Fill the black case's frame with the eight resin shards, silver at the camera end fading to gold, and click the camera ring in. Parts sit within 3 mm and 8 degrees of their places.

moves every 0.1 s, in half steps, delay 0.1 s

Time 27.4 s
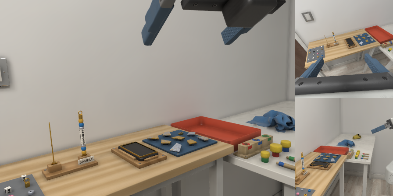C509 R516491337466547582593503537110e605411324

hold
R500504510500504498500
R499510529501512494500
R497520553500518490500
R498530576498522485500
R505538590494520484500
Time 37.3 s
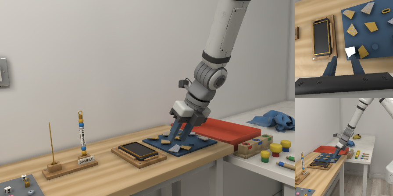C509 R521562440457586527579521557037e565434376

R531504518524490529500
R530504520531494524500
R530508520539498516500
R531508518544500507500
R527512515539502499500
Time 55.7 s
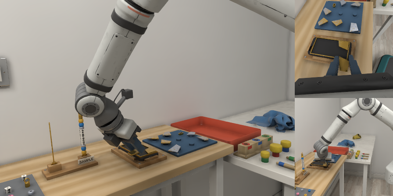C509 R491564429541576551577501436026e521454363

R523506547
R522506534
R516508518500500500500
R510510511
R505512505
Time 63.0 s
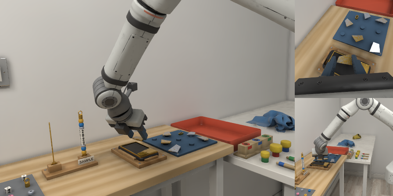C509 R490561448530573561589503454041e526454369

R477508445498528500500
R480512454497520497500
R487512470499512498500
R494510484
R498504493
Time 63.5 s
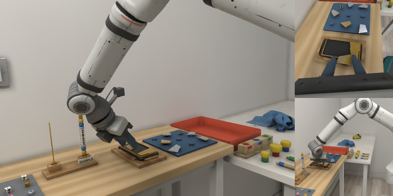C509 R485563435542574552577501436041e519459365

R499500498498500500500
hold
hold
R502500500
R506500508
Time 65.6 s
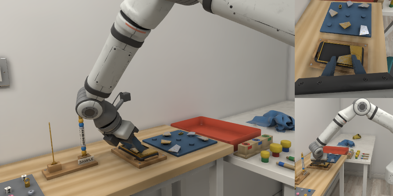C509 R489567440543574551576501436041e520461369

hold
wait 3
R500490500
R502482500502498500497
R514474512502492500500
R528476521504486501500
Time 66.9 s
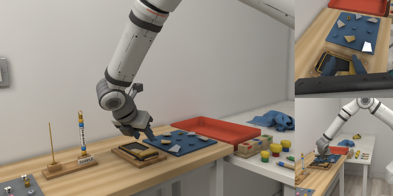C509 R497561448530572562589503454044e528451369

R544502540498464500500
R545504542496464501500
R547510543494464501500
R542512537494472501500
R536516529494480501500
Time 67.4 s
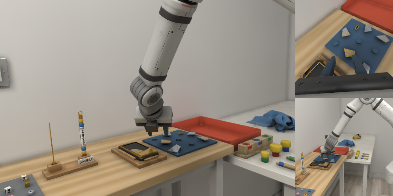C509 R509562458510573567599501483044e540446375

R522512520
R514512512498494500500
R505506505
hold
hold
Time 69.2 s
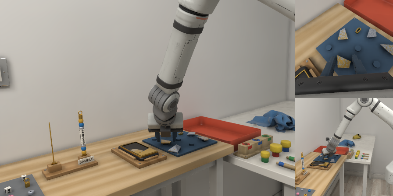C509 R514570465504575566600501493044e544450382

hold
R500500500500500500497
hold
R500500500500500500497
hold
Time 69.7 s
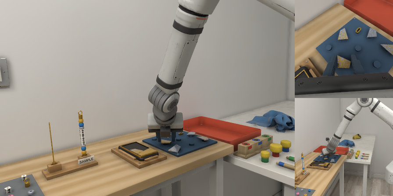C509 R514570465504575566600501493036e544450382

R500498500500500500497
hold
hold
R500500498500500500496
R500500498500500500508
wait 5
R500490500
R499482498
R493474488492490498500
R485472478484478496500
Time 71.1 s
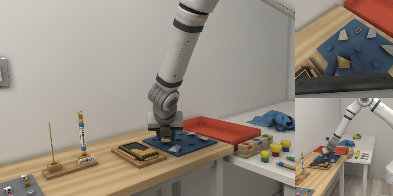C509 R514568465504575566600501493036e544449381

R480474470480464497500
R478482464480456499500
R475486461483448502500
R473488460489440503500
R475492461495442505500
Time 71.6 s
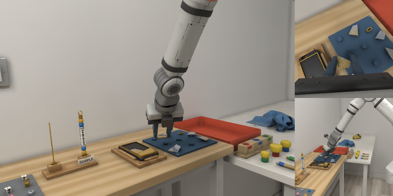C509 R509563458488584553597500523036e549442378

R480496464500450508500
R481498467502456509500
R480500464506454510500
R477500459512450511500
R477504459514452510500
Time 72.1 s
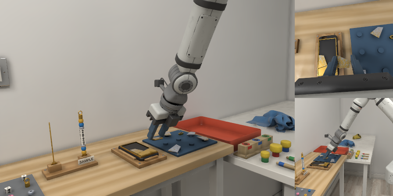C509 R504562449462583541578505562036e555438377

R481506467515462508500
R488510474513476505500
R492510482510486502500
R495508488
hold
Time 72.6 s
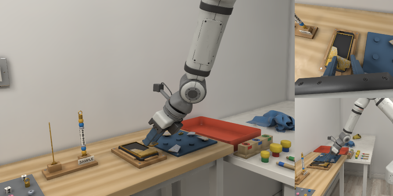C509 R500563441446576537557500582036e555439378

hold
hold
R484500515
R466502529
R459506531
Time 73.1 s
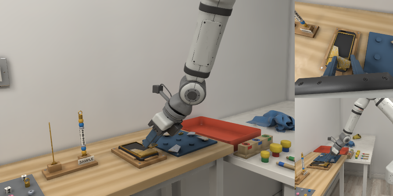C509 R499564441446576537556500583036e554440378

R468508523
R480508514
R490510508
R495510503
R500508500
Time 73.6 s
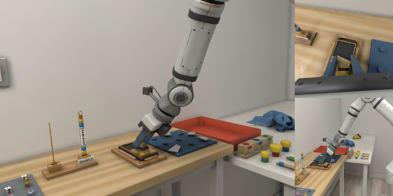C509 R492566447446576537556500583036e550444381

R503506495
R506504491
R506500491
R504498493
R503500497
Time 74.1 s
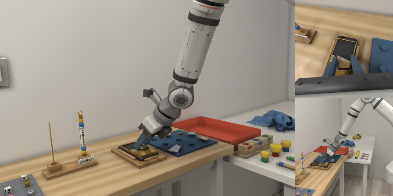C509 R492567445446576537556500583036e550445381

hold
hold
hold
R500500500500500500510
R500498500500500500506
hold
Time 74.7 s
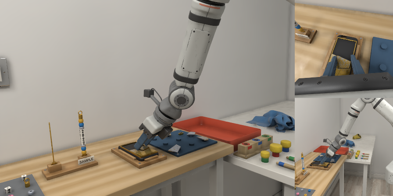C509 R492567445446576537556500583041e550445381

hold
hold
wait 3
R500492500
R501482502500498500510
R512474517503496503500
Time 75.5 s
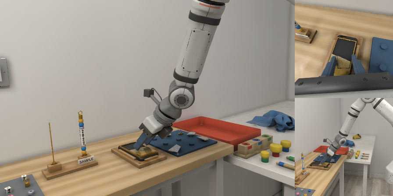C509 R492567445446576537556500583042e551444381

R525472539504494507500
R541476561505488514500
R549482576502478515500
R554488581502472515500
R552494581501468511500
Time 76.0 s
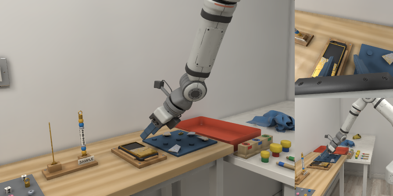C509 R498561454439571535551501586052e559445386

R551498576501464504500
R549502576500462498500
R548508574502462492500
R545514569501466488500
R540516557501474486500
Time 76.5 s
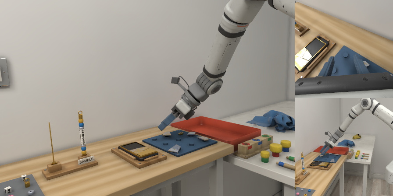C509 R512561475429569513520502598052e570458400

R532516545503482488500
R520514530502490492500
R510510517
R502506507
R500500500502500500500
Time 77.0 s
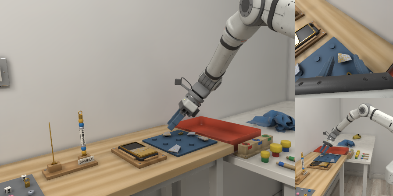C509 R519565486434575504506500600052e573470407

hold
R500498500
R500500500
R496506499
R490516500
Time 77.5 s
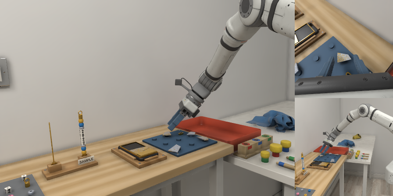C509 R519565486433575504506499600052e573470407

R485522501
R487520501
R492514500
R498510500
hold
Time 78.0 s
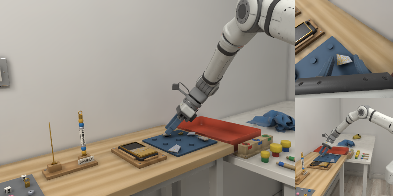C509 R517569486433574504506500600052e571473408

hold
hold
R500500500500498500497
R500500500500498500496
hold
hold
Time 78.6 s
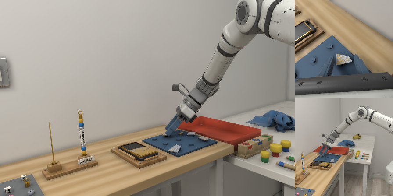C509 R517570486433574504505500600048e571474408

R500498500500500500497
hold
R500500500500500500497
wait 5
R500492500
R499482496
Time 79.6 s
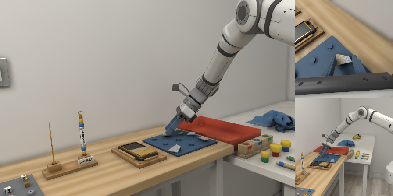C509 R517570486433574504505500600043e571474408

R488470481500494500500
R477466461502486500500
R464470444502474499500
R459476430500466498500
R457484425500462498500
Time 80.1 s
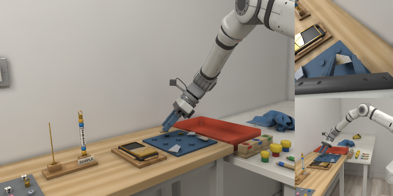C509 R513564480433575499496499600043e570468405

R457488425500462500500
R457494425500462500500
R458500428500464502500
R465506440498470501500
R472510454498478500500
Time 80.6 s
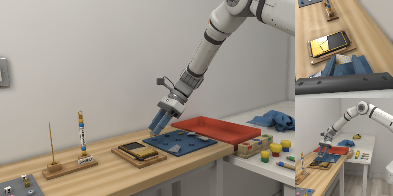C509 R502562461438575478465498594043e562465401

R482510471498486500500
R490508481498492500500
hold
R499502498
hold
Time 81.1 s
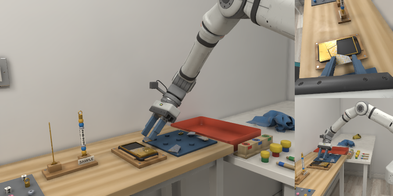C509 R498564454441575470454500589043e559466401

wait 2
R483502494
R468502486
R463506483
R472506487
R483510492
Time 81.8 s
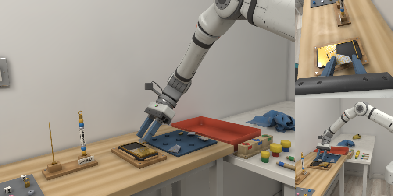C509 R493564452441575470454500589043e556466400

R491510496
R497510497
R499508498
R502506499
R503504497
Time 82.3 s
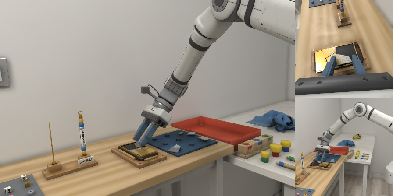C509 R490567451441575470454500589043e555467400

hold
R502498499
hold
hold
R500500500
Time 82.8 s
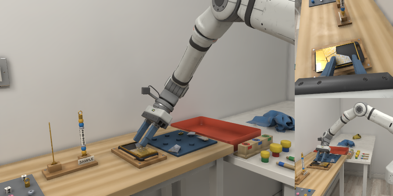C509 R491567450441575470454500589043e555467400

R500500500500500500506
hold
hold
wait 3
R500490500
R504482501500502500492
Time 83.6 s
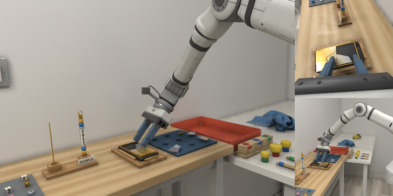C509 R491567450441575470454500589049e555467400

R523474506500508500500
R550476512500516502500
R581476522500526502500
R601482527500534502500
R610486529500538500500
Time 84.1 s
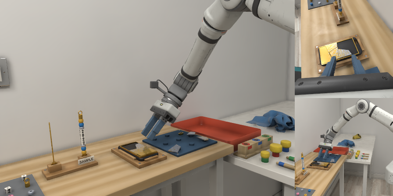C509 R500562453437574476463500593041e561461399

R612494530500540498500
R612498530500540498500
R612504530500542498500
R614508530501540496500
R610512529501538496500
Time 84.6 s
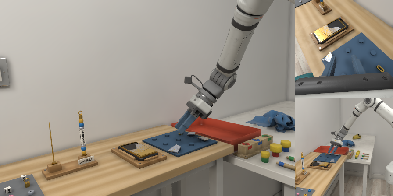C509 R525561460433574496493499600041e577451397

R593514523501530496500
R568518517499522498500
R541514510499514498500
R521512505
R508504502
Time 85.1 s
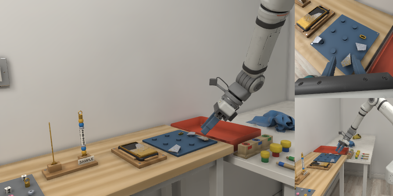C509 R548564466436576514521500598041e588450396

hold
R500500500
hold
hold
R493510502
R489520503
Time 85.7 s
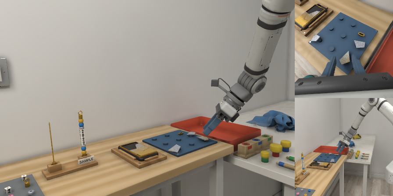C509 R549565466437576515522499598041e588450397

R487524503
R491518502
R496510501
R500506500
hold
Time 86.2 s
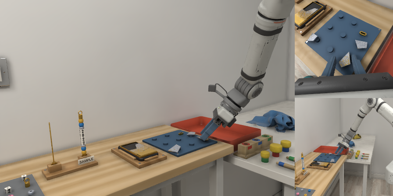C509 R547570467437576514522499598041e587453399

hold
R500500500
R500500500500500500497
hold
R500498500500500500497
hold
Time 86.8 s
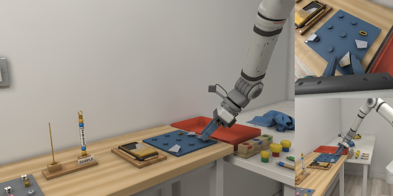C509 R547570467437576514522499598038e587454399

R500500500500500500497
R500500500
R500500500500500500497
hold
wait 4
R500490500
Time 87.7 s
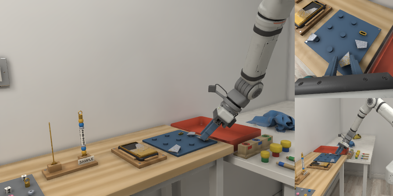C509 R547570467437576514522499598031e587454399

R497482497500502500500
R476474488497508497500
R452474478494516492500
R424474467491532487500
R410478457490548483500
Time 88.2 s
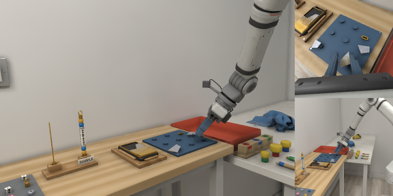C509 R543566465439578516527501596031e583449396

R404484454490558483500
R404488454493560486500
R408492457497560489500
R412494458500558492500
R433494469503544495500
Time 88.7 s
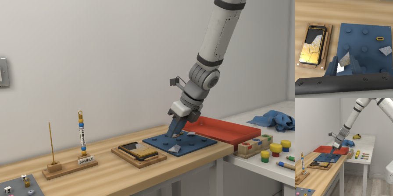C509 R519562454461585534568501574031e564438381

R462498480503528497500
R480500489502518499500
R480500491502514500500
R474498489504514501500
R476498490506514501500
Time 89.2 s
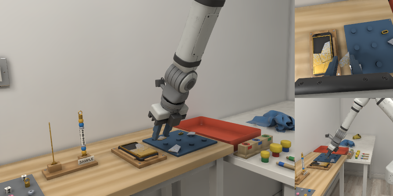C509 R508562449474585545585498553031e554437375

R478498490506514501500
R476500488506516501500
R452502476509528504500
R425504461517542508500
R418508457518540509500
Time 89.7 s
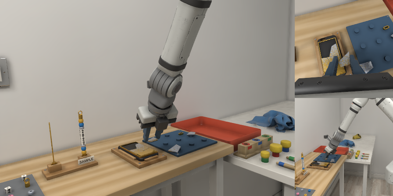C509 R501562446480583553592497540031e547438371

R432510465515530508500
R458510479509516506500
R474508487
hold
R497502497500500500500
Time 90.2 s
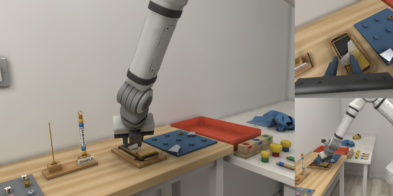C509 R486564438488575565598500518031e534443365

R500500500
R500500500
hold
hold
R496500524
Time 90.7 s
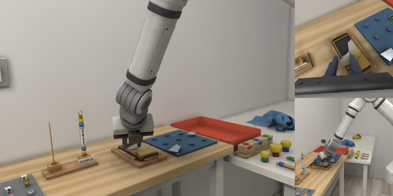C509 R486564438488575565598500518031e533443365

R490502547
R490506557
R491508543
R496506526
R497508514
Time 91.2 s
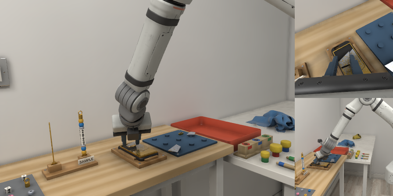C509 R484565448488576564598500518031e533447370

R499510506
R500510500
R503506495
R506502491
R506500491
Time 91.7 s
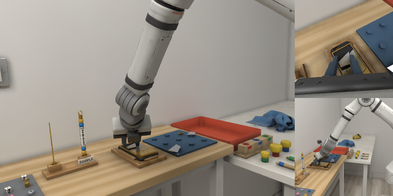C509 R484567448488575565598500518031e532449371

R504500493
hold
hold
hold
R500500500500500500506
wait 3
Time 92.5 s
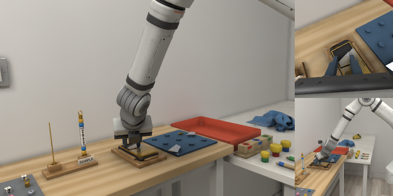C509 R485567447488575565598500518031e532449371

hold
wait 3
R500490498
R504482501498500500505
R523474514496494499500
R548476532492482498500
